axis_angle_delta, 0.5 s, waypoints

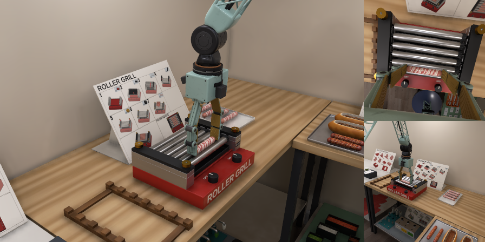R 759 151 126, 0 0 -100, 1 -100 0, 123. Base. Camera 195 1043 688, 54 -73 -42, -80 -60 1

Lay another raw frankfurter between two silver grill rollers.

position: 0.0 0.0 0.5; rotation: 0.89 0.14 0.42 0.2; gripper: 13.6
